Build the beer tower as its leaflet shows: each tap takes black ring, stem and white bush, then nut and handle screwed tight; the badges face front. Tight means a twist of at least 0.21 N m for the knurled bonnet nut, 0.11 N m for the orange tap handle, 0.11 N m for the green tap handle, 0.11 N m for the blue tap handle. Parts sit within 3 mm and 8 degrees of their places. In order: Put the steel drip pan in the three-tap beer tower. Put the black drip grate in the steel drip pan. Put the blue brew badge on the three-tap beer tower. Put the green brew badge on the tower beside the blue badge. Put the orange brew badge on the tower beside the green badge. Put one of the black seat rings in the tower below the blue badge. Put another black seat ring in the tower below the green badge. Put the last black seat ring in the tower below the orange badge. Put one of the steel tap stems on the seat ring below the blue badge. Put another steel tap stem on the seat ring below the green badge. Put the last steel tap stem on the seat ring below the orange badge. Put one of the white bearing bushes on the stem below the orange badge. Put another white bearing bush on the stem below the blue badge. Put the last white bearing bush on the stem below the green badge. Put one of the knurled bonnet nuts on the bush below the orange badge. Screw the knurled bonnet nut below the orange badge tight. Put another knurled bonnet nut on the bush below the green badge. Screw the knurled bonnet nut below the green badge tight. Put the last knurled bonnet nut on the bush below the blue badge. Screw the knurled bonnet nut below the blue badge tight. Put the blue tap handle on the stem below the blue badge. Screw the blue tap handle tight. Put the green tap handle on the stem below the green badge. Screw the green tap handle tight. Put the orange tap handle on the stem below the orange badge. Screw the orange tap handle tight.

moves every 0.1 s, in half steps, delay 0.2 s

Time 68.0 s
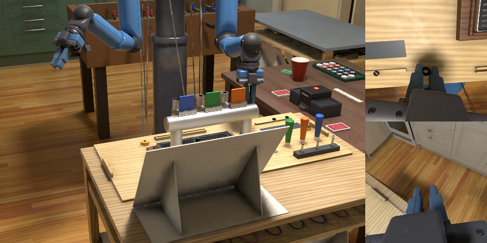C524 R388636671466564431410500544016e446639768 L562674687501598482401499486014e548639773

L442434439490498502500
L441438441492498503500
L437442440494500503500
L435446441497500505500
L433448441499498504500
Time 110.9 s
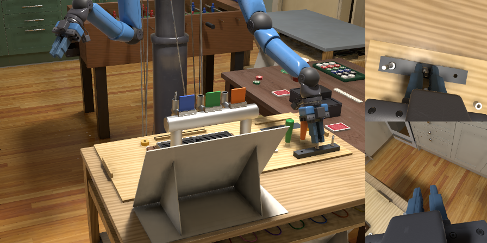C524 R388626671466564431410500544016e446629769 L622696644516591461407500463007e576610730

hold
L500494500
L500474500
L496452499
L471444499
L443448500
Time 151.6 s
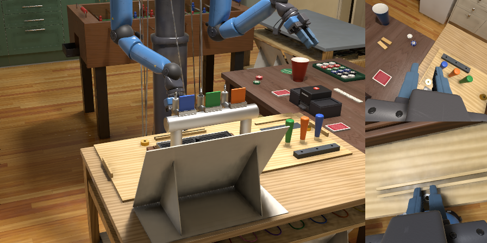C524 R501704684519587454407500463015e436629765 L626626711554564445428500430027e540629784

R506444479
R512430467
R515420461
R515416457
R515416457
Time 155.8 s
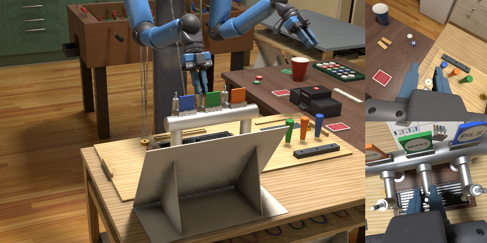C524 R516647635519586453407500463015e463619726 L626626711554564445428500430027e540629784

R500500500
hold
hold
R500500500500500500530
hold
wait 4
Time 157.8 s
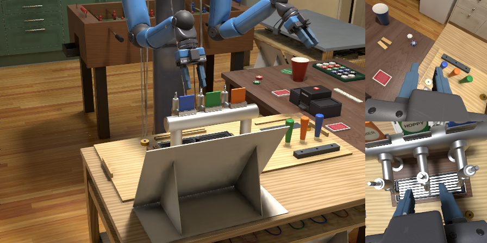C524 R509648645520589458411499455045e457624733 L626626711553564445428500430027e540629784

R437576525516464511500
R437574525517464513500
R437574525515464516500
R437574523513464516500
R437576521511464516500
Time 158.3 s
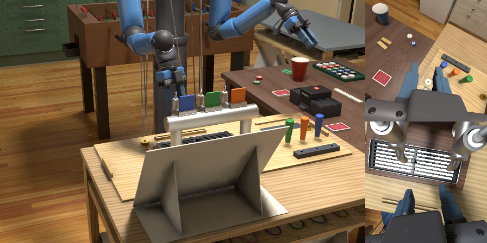C524 R492669651521596480431500428045e450625736 L626626711554564445428500430027e540629784

R435574522511464516500
R435574522509464519500
R437570521507464519500
R444560518507468517500
R456548514504476513500
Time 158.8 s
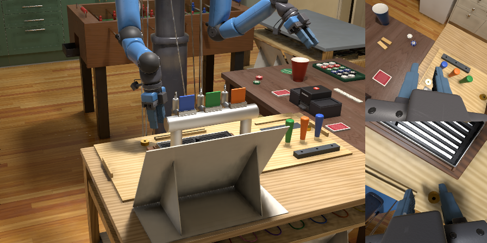C524 R475690657509599496460500408045e447626736 L626626711554564445428500430027e540629784

R469534510502484510500
R481520505501490506500
R492508501
hold
hold
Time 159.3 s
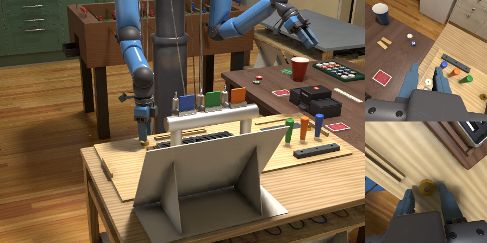C524 R465700660500600500477500403045e447626736 L626626711554564445428500430027e540629784

hold
hold
R500512500500498500500
R498524502500496500500
R500526502
R500522500
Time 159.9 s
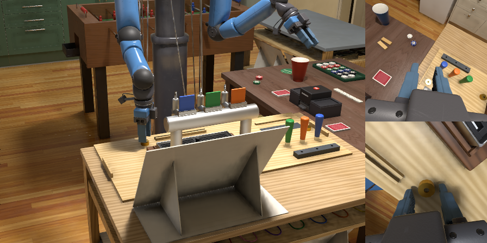C524 R465703660500600500478500402045e447626736 L626626711554564445428500430027e540629784

R500514500
hold
hold
hold
R500498500500498500460
R500500500500498500460
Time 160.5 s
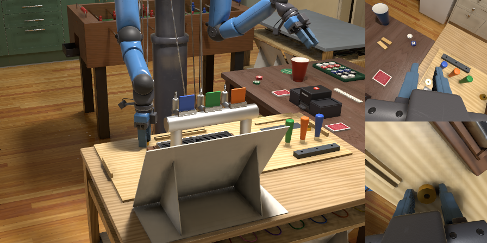C524 R466706661500600500478500402045e447625735 L626626711554564445428500430027e540629784

R500500500500500500460
hold
hold
R500500500500500500469
hold
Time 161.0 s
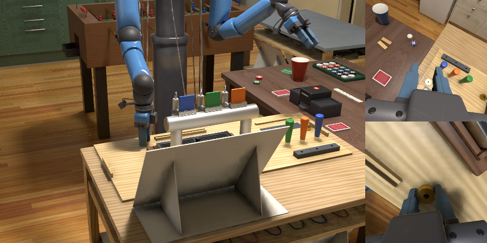C524 R466706660500600500479500402031e447625735 L626626711554564445428500430027e540629784

hold
R500492500
R500478500
R510460498498494500500
R527444493496484501500
R543432490496474501500
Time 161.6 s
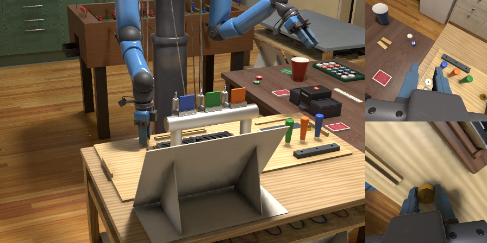C524 R466702660500600499481499402030e447626736 L626626711554564445428500430027e540629784

R552424487496468501500
R556420484494466501500
R556418484494468501500
R556418486494468501500
R554418486494466499500
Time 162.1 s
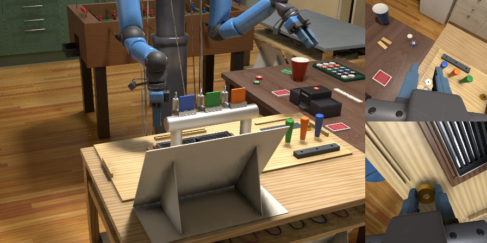C524 R480681656500600494509494401030e451625734 L626626711554564445429500430027e540629784

R554418486496466499500
R556418486496466499500
R558420486496466499500
R558420484495466497500
R562422483498466498500
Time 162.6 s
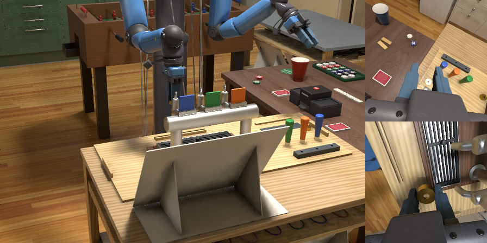C524 R496658652503599489541489409030e458621727 L626626711554564445429500430027e540629784

R564424481500464500500
R565430476502462502500
R568436474505460503500
R574446473507456507500
R581460475508454509500
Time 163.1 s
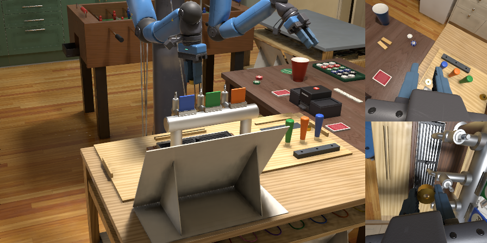C524 R514638646506599492570490430030e471610713 L626626711554564445429500430027e540629784

R579482486505458507500
R569512502505464505500
R551530513503472504500
R533528514502482502500
R520522511500490500500
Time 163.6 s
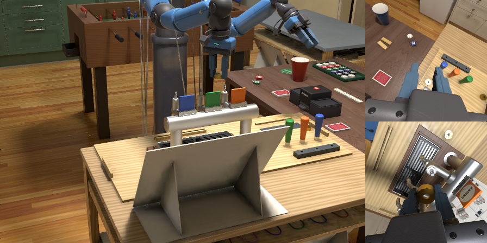C524 R533636644501600499591499460030e484596705 L626626711554564445429500430027e540629784

R511514504500494500500
R505508503
R502502502500498500500
hold
hold
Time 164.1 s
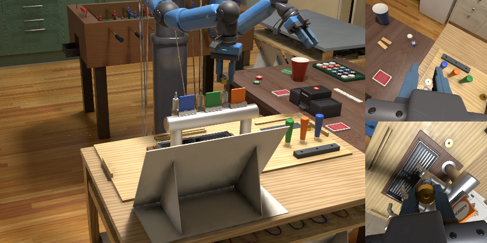C524 R536640645500600500594500465030e486595706 L626626711554564445428500430027e540629784

R500506500
R500514500
R500520500
R500524500
R500526500
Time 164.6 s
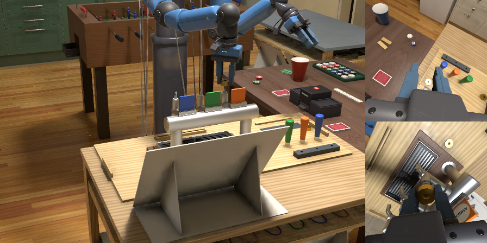C524 R536643645500600500594500465030e486596706 L626626711554564445428500430027e540629784

R500522500
R498518502
R498514502
R500512500
R500510500
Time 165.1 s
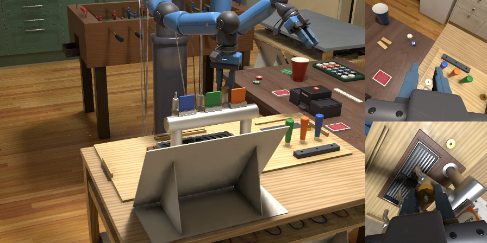C524 R536649645500600500594500465030e485597707 L626626711554564445428500430027e540629784

hold
hold
R500502500500544500500
R500502500500588500500
R500502500500602500500
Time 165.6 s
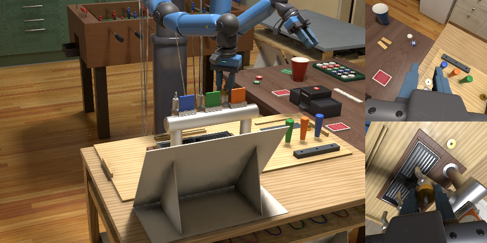C524 R536650645500600500588500453030e485596707 L626626711554564445428500430027e540629784

R500502500500602500500
R500502500500602500500
R498502500500604500500
R498502500500604498500
R498502500500604500500
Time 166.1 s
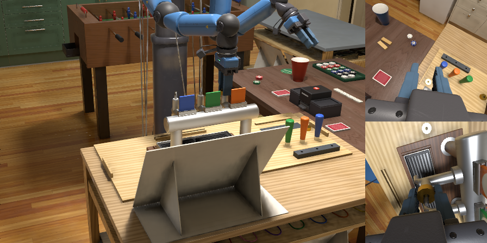C524 R536650645500600500511500401030e485596707 L626626711554564445428500430027e540629784

R498502500500604500500
R498502500500602500500
R498502500500602500500
R498502500500604500500
R498502500500604500500
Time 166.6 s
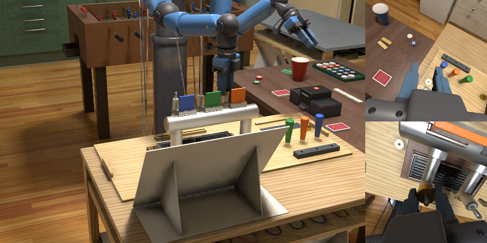C524 R536650645500600500423500436030e485596707 L626626711554564445429500430027e540629784

R498502500500602500500
R498502500500602500500
R498502502500602500500
R498502502500604500500
R498502502500604500500
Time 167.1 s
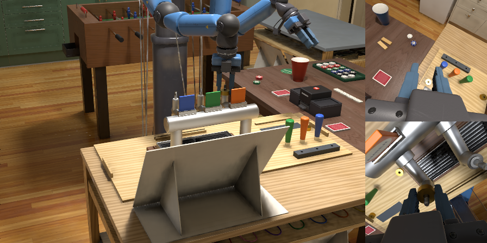C524 R536650646500600500404500528030e485596707 L626626711554564445428500430027e540629784

R498502502500602500500
R498502502500602500500
R498502502500604500500
R498502502500604500500
R498502502500602500500
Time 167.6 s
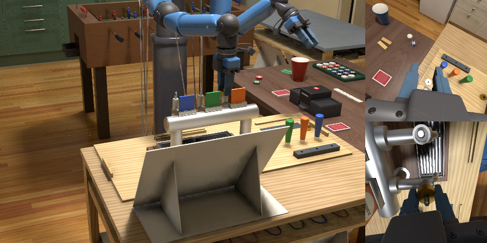C524 R536650645500600500471500596030e485596707 L626626711554564445428500430027e540629784

R498502502500596500500
R498502502500560500500
hold
hold
R498500502500500500500
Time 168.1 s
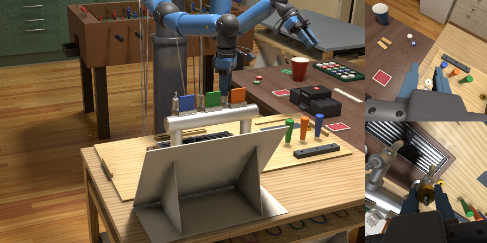C524 R536650645500600500535500594030e485596707 L626626711554564445428500430027e540629784

hold
R498502502500500500510
hold
hold
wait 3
R500498500500492500500
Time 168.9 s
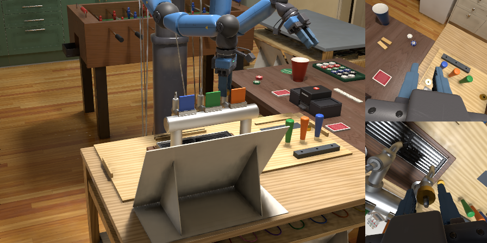C524 R536651646500600500536500593040e485597707 L626626711554564445428500430027e540629784

R500498500500454500500
R500498500500414500500
R500498500500398500500
R500500500500396500500
R500500500500396500500
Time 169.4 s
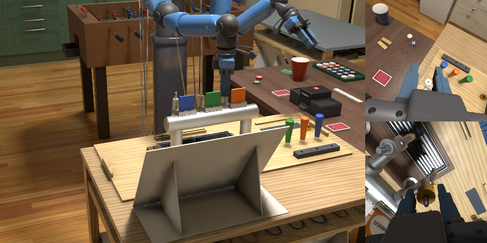C524 R536650646500600500482500598040e485597707 L626626711554564445428500430027e540629784

R500500500500394500500
R500500500500394500500
R500500500500394500500
R500498500500394500500
R500498500500396500500
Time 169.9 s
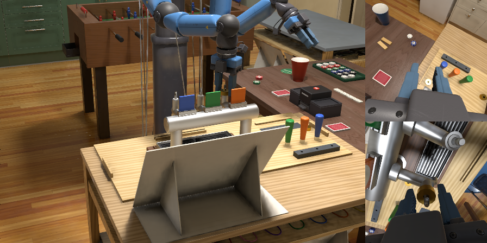C524 R536650645500600500407500538040e485596707 L626626711554564445428500430027e540629784

R498500500500396500500
R498500500500394500500
R500500502500394500500
R500498500500394500500
R500500500500394500500
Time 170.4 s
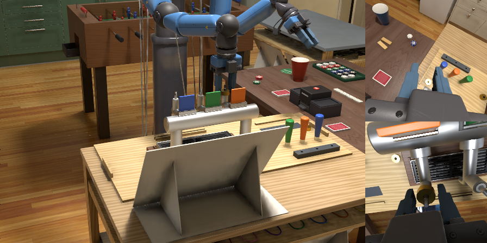C524 R536650646500600500418500442040e485597707 L626626711554564445428500430027e540629784

R500500500500396500500
R500500500500394500500
R500498500500394500500
R500498500500396500500
R500500502500396500500
